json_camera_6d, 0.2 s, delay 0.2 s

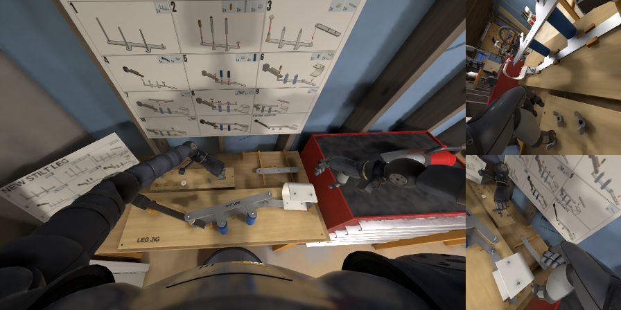R 347 90 588, -9 60 79, -46 -73 50, 48, tips 15 15 124, 21 78 126, 4 78 125, -12 79 122, -28 81 110. L -73 102 827, 23 35 91, -80 -46 38, 34, tips 15 -13 125, 15 -81 126, 6 -43 74, -10 -40 66, -22 -39 59. Base. Camera 777, 0 -59 -80
{"right": {"position": [0.347, 0.090, 0.588], "rotation": [-0.881, 0.323, -0.345, -0.464, -0.730, 0.502], "gripper": 0.048, "thumb": [0.015, 0.015, 0.124], "index": [0.021, 0.078, 0.126], "middle": [0.004, 0.078, 0.125], "ring": [-0.012, 0.079, 0.122], "little": [-0.028, 0.081, 0.110]}, "left": {"position": [-0.073, 0.102, 0.827], "rotation": [-0.550, 0.816, -0.178, -0.803, -0.459, 0.380], "gripper": 0.034, "thumb": [0.015, -0.013, 0.125], "index": [0.015, -0.081, 0.126], "middle": [0.006, -0.043, 0.074], "ring": [-0.010, -0.040, 0.066], "little": [-0.022, -0.039, 0.059]}, "base": [0.000, 0.000, 0.000]}

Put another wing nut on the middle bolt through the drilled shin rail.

{"right": {"position": [0.347, 0.090, 0.588], "rotation": [-0.881, 0.323, -0.345, -0.464, -0.729, 0.502], "gripper": 0.047, "thumb": [0.015, 0.015, 0.124], "index": [0.021, 0.078, 0.126], "middle": [0.004, 0.077, 0.125], "ring": [-0.012, 0.079, 0.122], "little": [-0.028, 0.081, 0.110]}, "left": {"position": [-0.074, 0.109, 0.837], "rotation": [-0.549, 0.816, -0.179, -0.804, -0.459, 0.378], "gripper": 0.035, "thumb": [0.015, -0.013, 0.125], "index": [0.015, -0.082, 0.126], "middle": [0.006, -0.043, 0.074], "ring": [-0.010, -0.040, 0.066], "little": [-0.021, -0.039, 0.059]}, "base": [0.000, 0.000, 0.000]}
